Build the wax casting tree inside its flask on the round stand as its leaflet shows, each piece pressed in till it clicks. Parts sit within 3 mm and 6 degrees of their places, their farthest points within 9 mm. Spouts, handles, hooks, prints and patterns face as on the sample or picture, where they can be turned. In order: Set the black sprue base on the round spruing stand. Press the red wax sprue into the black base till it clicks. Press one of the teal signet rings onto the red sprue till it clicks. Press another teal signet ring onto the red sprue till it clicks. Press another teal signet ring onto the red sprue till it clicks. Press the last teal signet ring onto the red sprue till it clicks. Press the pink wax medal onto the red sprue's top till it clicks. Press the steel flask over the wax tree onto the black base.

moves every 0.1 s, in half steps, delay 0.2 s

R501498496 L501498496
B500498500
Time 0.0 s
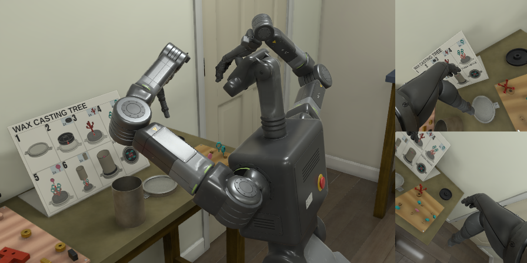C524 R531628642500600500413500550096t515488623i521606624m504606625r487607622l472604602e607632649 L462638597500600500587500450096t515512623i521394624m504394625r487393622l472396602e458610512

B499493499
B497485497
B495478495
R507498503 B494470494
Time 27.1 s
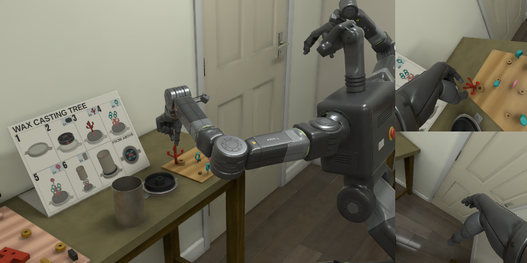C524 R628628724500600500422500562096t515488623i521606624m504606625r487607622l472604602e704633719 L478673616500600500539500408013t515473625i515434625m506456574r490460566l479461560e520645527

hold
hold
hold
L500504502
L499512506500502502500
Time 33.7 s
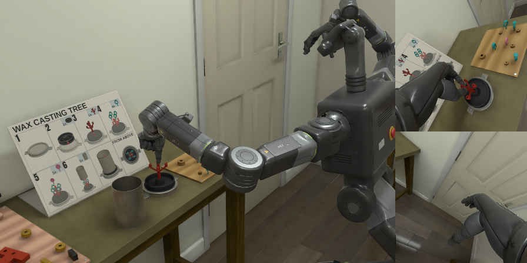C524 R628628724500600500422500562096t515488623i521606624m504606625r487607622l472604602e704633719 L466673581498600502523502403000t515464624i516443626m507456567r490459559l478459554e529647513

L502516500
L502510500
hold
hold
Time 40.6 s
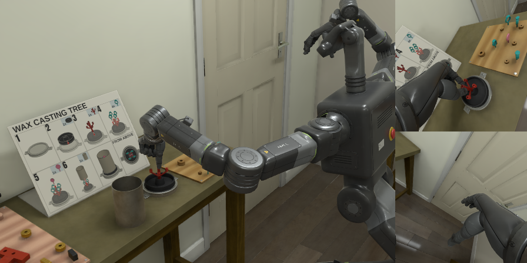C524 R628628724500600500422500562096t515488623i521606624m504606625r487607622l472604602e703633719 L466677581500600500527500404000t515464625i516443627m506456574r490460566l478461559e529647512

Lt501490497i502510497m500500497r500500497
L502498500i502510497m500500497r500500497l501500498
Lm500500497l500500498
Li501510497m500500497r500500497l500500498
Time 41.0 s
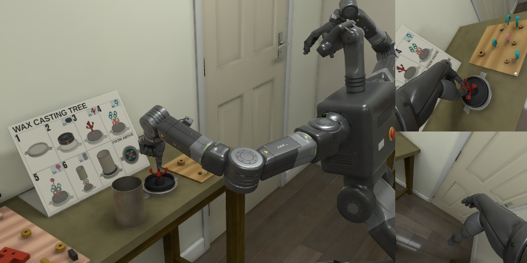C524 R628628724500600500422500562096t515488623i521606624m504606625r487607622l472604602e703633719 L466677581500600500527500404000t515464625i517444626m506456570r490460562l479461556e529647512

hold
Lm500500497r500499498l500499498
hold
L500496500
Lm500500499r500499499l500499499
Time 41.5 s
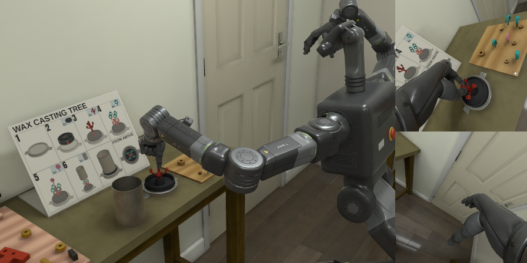C524 R628628724500600500422500562096t515488623i521606624m504606625r487607622l472604602e703633719 L466677581500600500527500404000t515464625i516444626m506456566r490460559l478460553e529647512

hold
L502496500
Lr500499499
hold
hold
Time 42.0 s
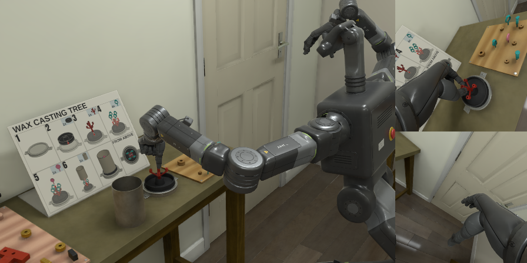C524 R628628724500600500422500562096t515488623i521606624m504606625r487607622l472604602e703633719 L466677581500600500527500404000t515464625i516444626m506456565r490458558l478459552e529647512

L502496500
hold
hold
L500496500
hold
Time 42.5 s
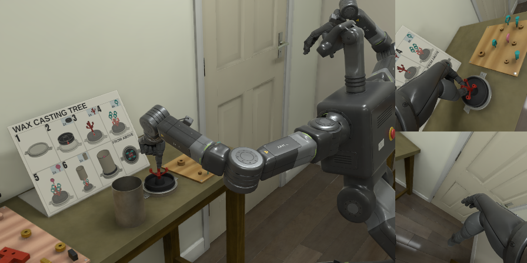C524 R628628724500600500422500562096t515488623i521606624m504606625r487607622l472604602e703633719 L466676581500600500527500404000t515464625i516444626m506456565r490458557l478459552e529647512

hold
hold
L502498502500496500500
L502498502500494500500
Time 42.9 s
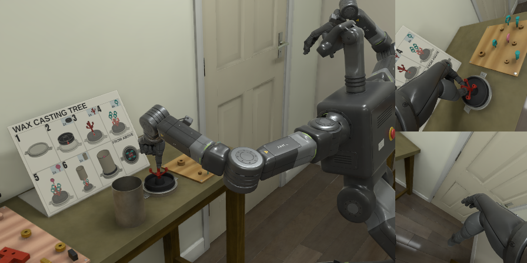C524 R628628724500600500422500562096t515488623i521606624m504606625r487607622l472604602e703633719 L465676581500600500527500404000t515464625i516444626m506456565r490458557l478459552e529647512

L502498500500492500500
L502498500500494500500t501493498i501507498r499500500
L502500500i501506498m500500501r500500501l501500501
L502502500t501495499i501505499
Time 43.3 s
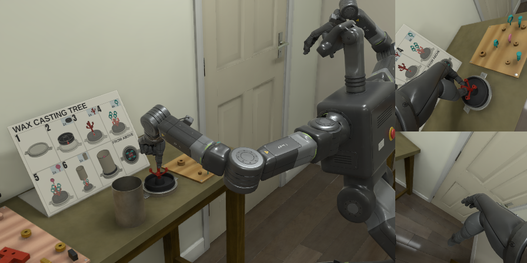C524 R628628724500600500422500562096t515488623i521606624m504606625r487607622l472604602e703633719 L466676581500600500531500405000t515464625i516444626m506456565r490458557l478459552e529647512

Lt500498500i500502500l500500501
Lt500501500i500500499m500500499r500500499l499500499
L500500500t500501500i500499500
L500500500t500502499i500498499
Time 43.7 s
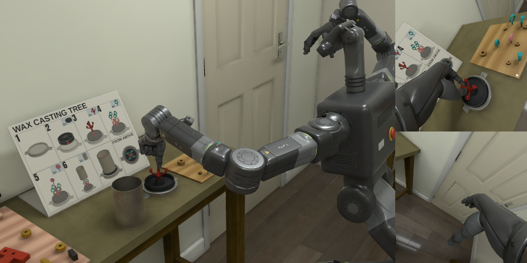C524 R628628724500600500422500562096t515488623i521606624m504606625r487607622l472604602e703633719 L466677581500600500532500405000t515464625i516443627m506456566r490458558l478459553e530647511

Lt500502500i499498500
Lt500505499i499494499m500500502r500500501l501500501
Lt500505500i499493500m500499503r500502503
Li499495500m500500504r500501506l501503503
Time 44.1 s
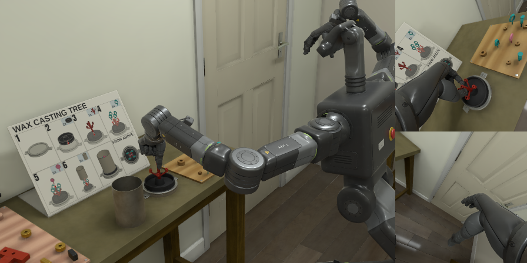C524 R628628724500600500422500562096t515488623i521606624m504606625r487607622l472604602e703633719 L466677581500600500532500405003t515467625i516441626m506456565r490458557l478459552e529647511

Li500498500m500500504r500501505l501502505
Lm500500502r500500504
Lm500500502
Lm500500502r500500502l500500502
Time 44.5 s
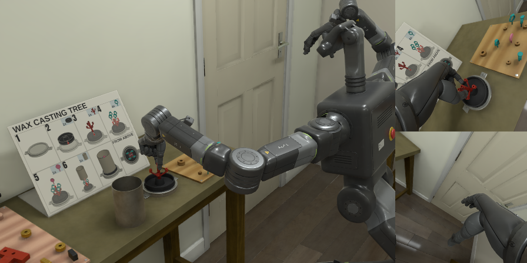C524 R628628724500600500422500562096t515488623i521606624m504606625r487607622l472604602e703633719 L466677581500600500532500405011t515471625i515435626m507456570r490460563l479461556e529647511

hold
L502494500m500500502
L502486500l500500501
L502476502500498500500m500500502
L507472505500492500500
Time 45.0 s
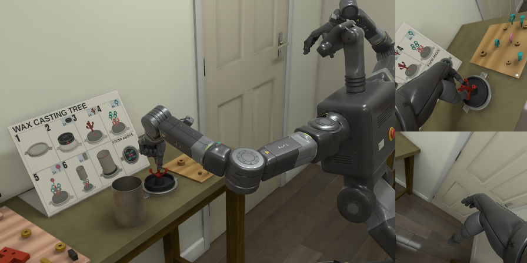C524 R628628724500600500422500562096t515488623i521606624m504606625r487607622l472604602e703633719 L466677581500600500532500405011t515471625i515435626m507456572r490460566l479461559e529647511

L519474507500484500500m500501501
L550482518500476500500
L578490530500468500500
L593496537500464502500
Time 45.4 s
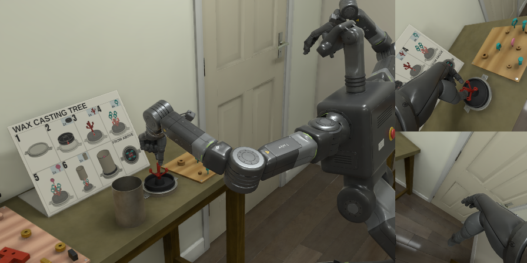C524 R628628724500600500422500562096t515488623i521606624m504606625r487607622l472604602e703633719 L468672582500600500538500408011t515471625i515435626m507456574r490460566l479461559e531647510

L593498535500462500500
L585498535502460500500
L576500532502460498500
L572502529502460500500
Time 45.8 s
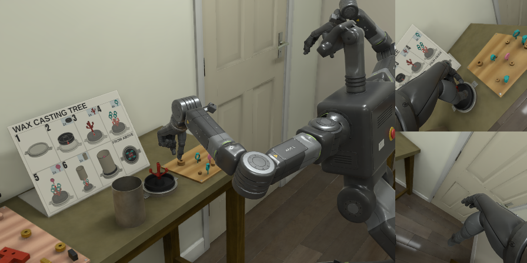C524 R628628723500600500422500562096t515488623i521606624m504606625r487607622l472604602e703633719 L485671588499600500559500419010t515471625i515435626m507457574r490460566l479461559e536647504

L569508527500460498500
L565516526500458498500
L557524523500458498500
L543534517500462500500
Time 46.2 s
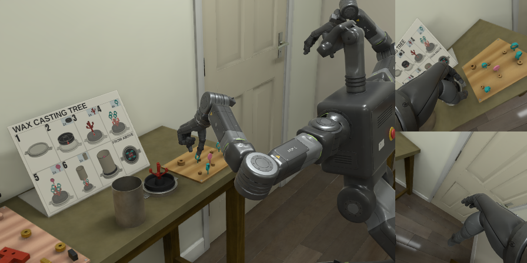C524 R628628724500600500422500562096t515488623i521606624m504606625r487607622l472604602e703633719 L499672594499600500578501438010t515471625i515435626m507457574r490460566l479461559e535647505

L531540513500466500500
L517538507500476498500
L509528503500486498500
L502516500500492498500
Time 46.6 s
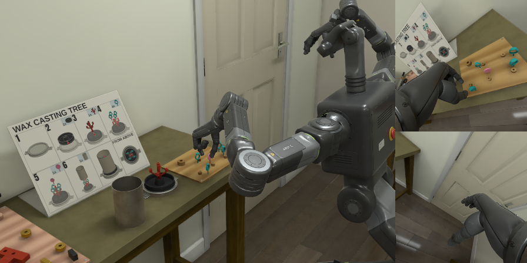C524 R628628724500600500422500562096t515488623i521606624m504606625r487607622l472604602e703633719 L507679597499600500591501459010t515471625i515435626m507457574r490460566l479461559e531647509

L502508500500496500500
L500502500
L500502500
hold
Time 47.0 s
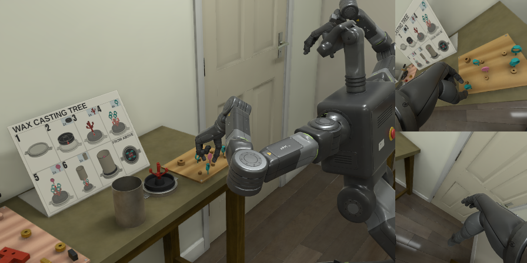C524 R628628724500600500422500562096t515488623i521606624m504606625r487607622l472604602e703633719 L507682597500600500593500464010t515471625i515435626m507457574r490460566l479461559e531648510

hold
L500498500
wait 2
L496506501
L492514503
L492528503
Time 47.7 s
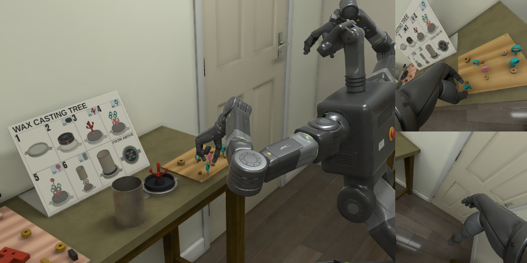C524 R628628724500600500422500562096t515488623i521606624m504606625r487607622l472604602e703633719 L507683597500600500593500463010t515471625i515435626m507457574r490460566l479461559e531648510

L496534503
L498532500
L500524498
hold
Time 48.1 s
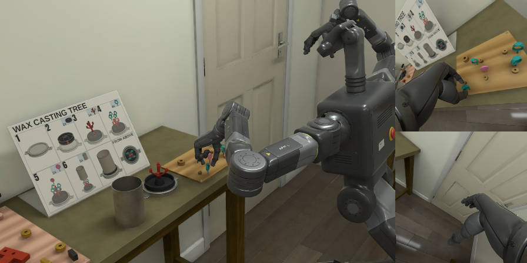C524 R628628724500600500422500562096t515488623i521606624m504606625r487607622l472604602e703633719 L506688598500600500593500464010t515471625i515435626m507457574r490460566l479461559e531649510

hold
hold
Lt500496500i500504500
Lt500494500i500506500
L500500500i500506500
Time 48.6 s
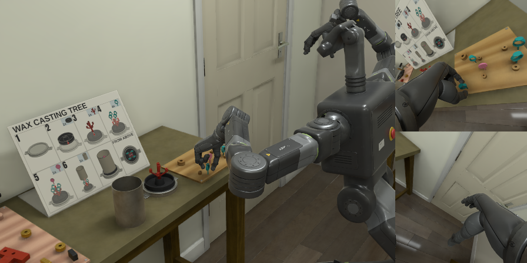C524 R628628724500600500422500562096t515488623i521606624m504606625r487607622l472604602e703633719 L506691598500600500593500463010t515471625i515435626m507457574r490460566l479461559e531649509

Lt500495500i500506500
Lt500495500i501506500
Lt500495500i501506500
Lt500495500i501506500
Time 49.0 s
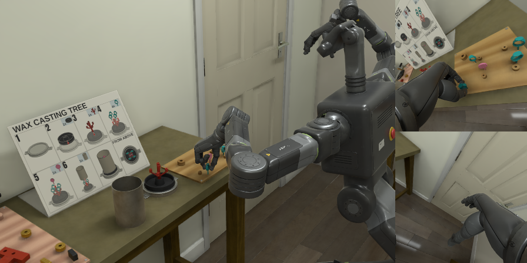C524 R628628724500600500422500562096t515488623i521606624m504606625r487607622l472604602e703633719 L506691598500600500593500464000t515465625i516443626m507457574r490460566l479461559e531649509

Lt500496499
L500498500i501504499m500500499r500500499l500500499
L500492500m500500498r500500498l500499498
L500484500t501497499i501505499m500500497
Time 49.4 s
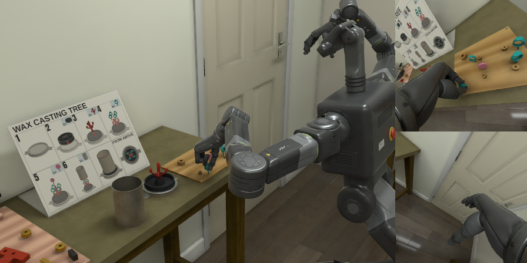C524 R628628724500600500422500562096t515488623i521606624m504606625r487607622l472604602e703633719 L506691598500600500593500463000t515461625i517447626m507457574r490460566l479461559e531649509

L498468500i500504499r500500498l501499498
L496458499e498486500
L493462497
L493472495
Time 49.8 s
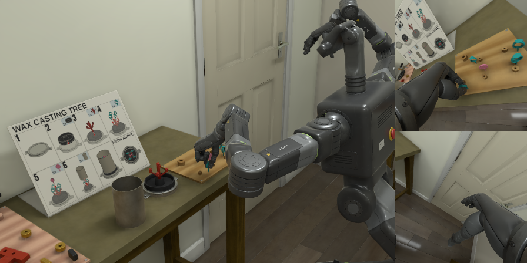C524 R628628724500600500422500562096t515488623i521606624m504606625r487607622l472604602e704633719 L506687598500600500593500463000t515462625i517448626m507457571r491460563l479460557e531648510

L495488497
L496492499
hold
hold
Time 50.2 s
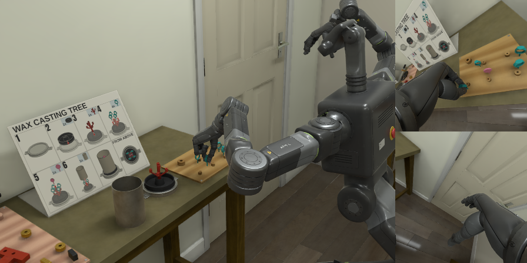C524 R628628724500600500422500562096t515488623i521606624m504606625r487607622l472604602e704632719 L505682597500600500593500463000t515462625i517448626m507457571r491460563l479460557e531647510

hold
L496490499
L491476495500502500500
L481452493
L472432488500504500500
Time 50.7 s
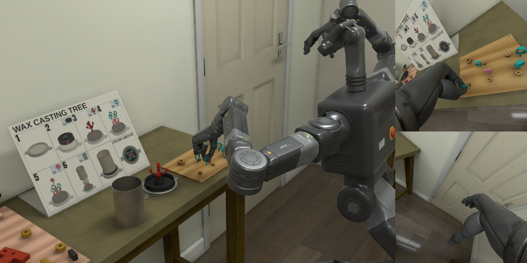C524 R628628724500600500422500562096t515488623i521606624m504606625r487607622l472604602e704632719 L504681597500600500593500463000t515462625i517448626m507457571r491460563l479460557e531647510

L464414488500504500500
L459410487500506500500
L453412484498506500500
L444420479498508500500
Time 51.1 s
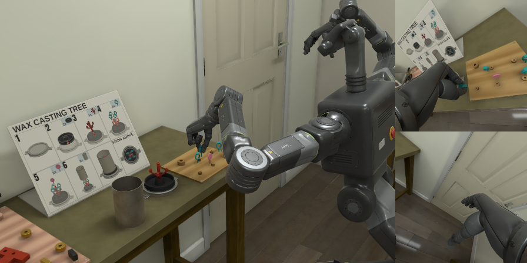C524 R628628724500600500422500562096t515488623i521606624m504606625r487607622l472604602e704632719 L499668595500600500592500461000t515462625i517448626m507457571r491460563l479460557e530645511

L431432473498508500500
Re500502500 L420446471498508500500e492484513
L412466468498508500500
L407482467498508500500
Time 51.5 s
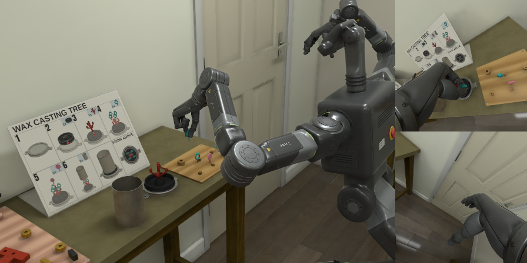C524 R628628724500600500422500562096t515488623i521606624m504606625r487607622l472604602e704633719 L487653591500600499590500456000t515462625i517448626m507457571r491460563l479460557e528642514

L407504465498508500500
L411524466498508502500
L426550472498508502500
L444572479498508502500
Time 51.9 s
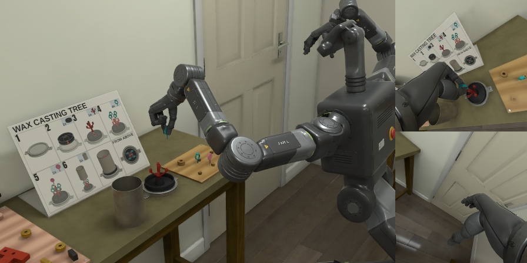C524 R628628724500600500422500562096t515488623i521606624m504606625r487607622l472604602e704633719 L469651584501600497587498451000t515462625i517448626m507457571r491460563l479460557e526642516

L467584487498506502500
L485582494500506502500
L496558499
L500534500
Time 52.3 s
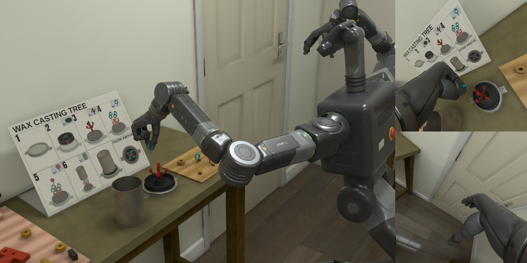C524 R628628724500600500422500562096t515488623i521606624m504606625r487607622l472604602e704633719 L459665580500600496585498447000t515462625i517448626m507457571r491460563l479460557e528646514

L502514500500500500500
L502508502
L502504502
hold
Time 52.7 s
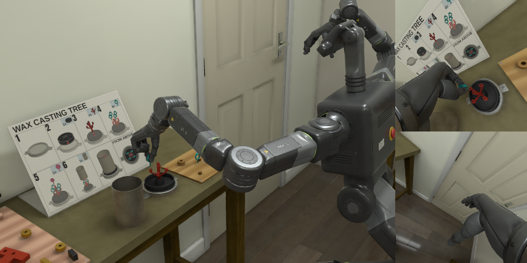C524 R628628724500600500422500562096t515488623i521606624m504606625r487607622l472604602e704633719 L459672580499600497584499446000t515462625i517448626m507457571r491460563l479460557e529647513

hold
L500498500
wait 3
L500502500500502500500
L500504502500506498500
L500504502
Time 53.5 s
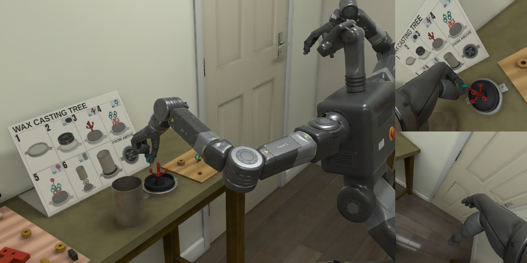C524 R628628724500600500422500562096t515488623i521606624m504606625r487607622l472604602e704633719 L459672581500600497584499446000t515462625i517448626m507457571r491460563l479460557e529647513

L500504502500504500500
L500504500
L502506500
L502506500
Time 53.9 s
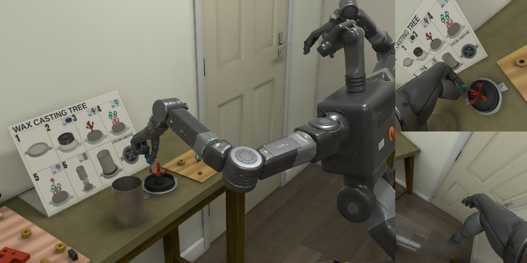C524 R628628724500600500422500562096t515488623i521606624m504606625r487607622l472604602e704633719 L458674581500600497582498443000t515462625i517448626m507457571r491460563l479460557e528647513

L502508500
L500508500
L500508500
hold
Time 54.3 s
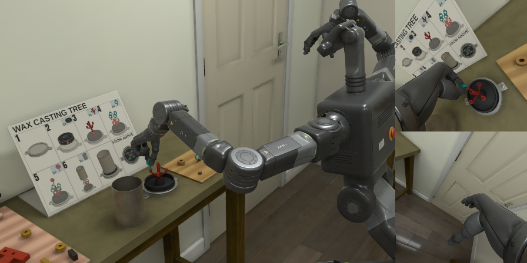C524 R628628724500600500422500562096t515488623i521606624m504606625r487607622l472604602e704633719 L458675581500600497582498443000t515462625i517448626m507457571r491460563l479460557e529647512

hold
hold
Lt501498500i500501500
L502500500502500500500t500501500i500501500
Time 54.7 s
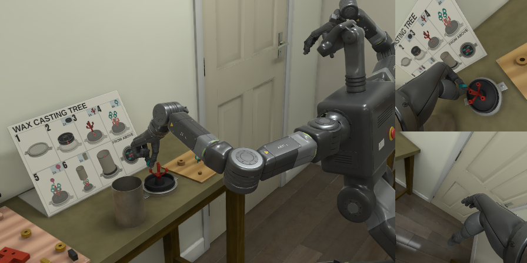C524 R628628724500600500422500562096t515488623i521606624m504606625r487607622l472604602e704633719 L458676581500600497582498443000t515462625i517448626m507457571r491460563l479460557e529648512

Li500499500
L504498497504500499500t500501500i500498500
L504498497504500499500t500502500i500497500
L504494497504500501500t500503500i499497500
L504476499t500508500i498489500m500500501r500500501l500500501
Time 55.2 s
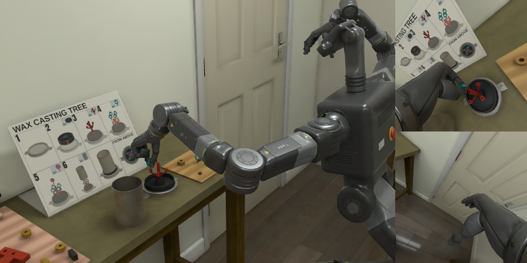C524 R628628724500600500422500562096t515488623i521606624m504606625r487607622l472604602e704633719 L459676581500600498582499443000t515463625i517447626m507457571r491460563l479460557e530648511

L504458499502500500500t501506500m500500502r500500502l500500502
L508454497t500503500i499493500
L513464494i500498500m500500502r500500502
L514476489l500501501
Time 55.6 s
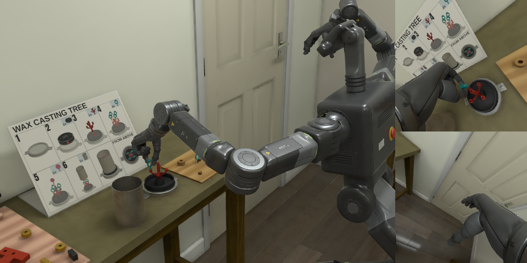C524 R628628724500600500422500562096t515488623i521606624m504606625r487607622l472604602e704633719 L459671580500600500582500443008t515470625i515437626m507457572r491460564l479460558e529647512

L514486489
L511494492
hold
L502496500
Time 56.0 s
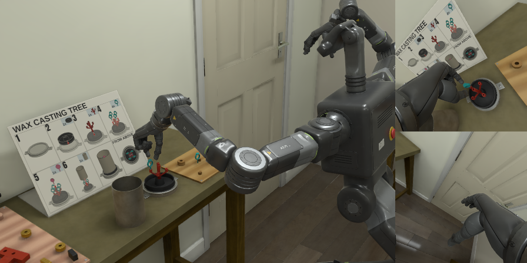C524 R628628724500600500422500562096t515488623i521606624m504606625r487607622l472604602e704633719 L462668579500600500582500443008t515470625i515436626m507457574r491460566l479461559e531647510

hold
hold
hold
L502506500
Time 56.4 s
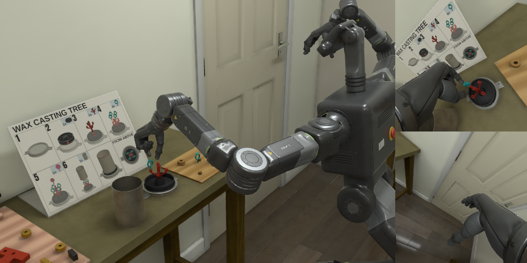C524 R628628724500600500422500562096t515488623i521606624m504606625r487607622l472604602e704633719 L462667578500600500582500443008t515470625i515436626m507457574r491460566l479461559e531647510

L500514500
L500518500
L500516500
L500512498
L500514498
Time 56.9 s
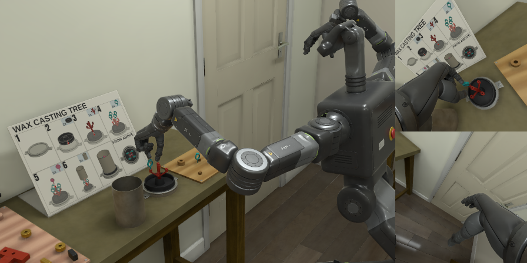C524 R628628724500600500422500562096t515488623i521606624m504606625r487607622l472604602e704633719 L462670578500600500582500443008t515470625i515436626m507457574r491460566l479461559e531647509

L500520498
L499526496
L497530496
L497532494
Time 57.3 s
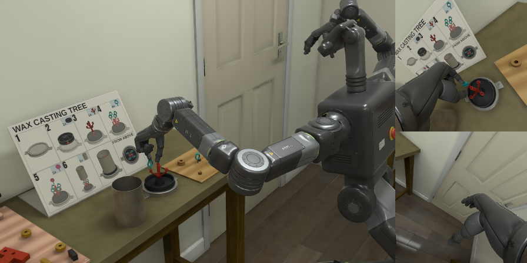C524 R628628724500600500422500562096t515488623i521606624m504606625r487607622l472604602e704633719 L462670579499600501582502443007t515470625i516438625m507457574r491460566l479461559e532647509

L497532494i499498501
hold
Li499497501
Li499496501
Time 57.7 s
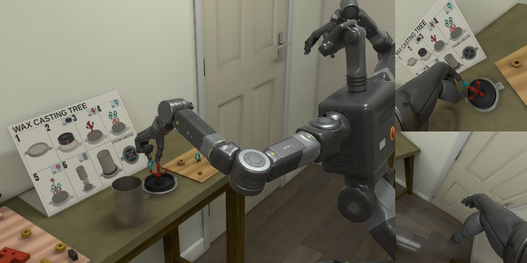C524 R629628724500600500422500562096t515488623i521606624m504606625r487607622l472604602e704633719 L462671579498600503582504443007t515470625i516439625m507457574r491460566l479461559e532647508

hold
L499524494i499495502
L501510496
L503500495
L502494498i499496501
L496492503
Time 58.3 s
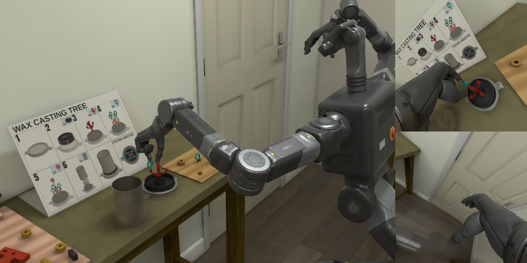C524 R628628724500600500422500562096t515488623i521606624m504606625r487607622l472604602e704633719 L462670578499600501582502443008t515470625i515436626m507457574r491460566l479461559e532647509

L487494508
L484498513i500502500e486492514
L484506511i500503499
L489516508
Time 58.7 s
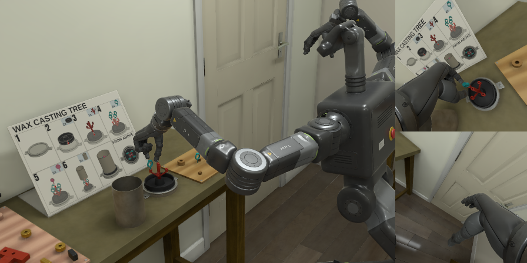C524 R628628723500600500422500562096t515488623i521606624m504606625r487607622l472604602e704633719 L460670579500600500582500443009t515469625i515434626m507457574r491460566l479461559e530647511

L494530503i500501499
L500532502
L502524500
L502510500
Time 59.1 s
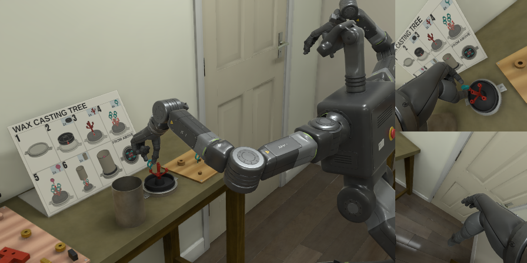C524 R628628724500600500422500562096t515488623i521606624m504606625r487607622l472604602e704633719 L459674581500600500582500443008t515470625i515437625m507457574r491460566l479461559e530647511

L500504500
hold
hold
Lt500493499i500504500
